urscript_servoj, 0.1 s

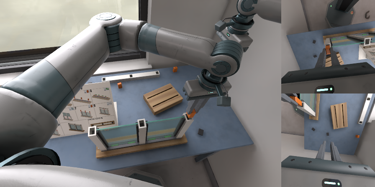R joints 99 35 -98 91 97 -86 -57, 658 -198 376, 0 0 -100, 92 39 0, 20. L joints 85 1 -88 108 85 -93 -50, 438 -119 320, 0 0 -100, -39 92 0, 18. Torso joints 870. Base. Head 14 54. Camera 128 16 805, 57 14 -81, 24 -97 0
servoj([1.7209, 0.6064, -1.7177, 1.5952, 1.6896, -1.5066, -0.9996]) # right
rq_move(216) # right
servoj([1.4748, 0.0181, -1.5412, 1.8839, 1.4834, -1.6253, -0.8766]) # left
rq_move(219) # left
set_torso([0.870])
set_base([0.000, 0.000, 0.0000])
set_head([0.2437, 0.9417])

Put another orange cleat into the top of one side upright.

servoj([1.4720, 0.0162, -1.5441, 1.8842, 1.4801, -1.6240, -0.8743]) # left
rq_move(255) # left
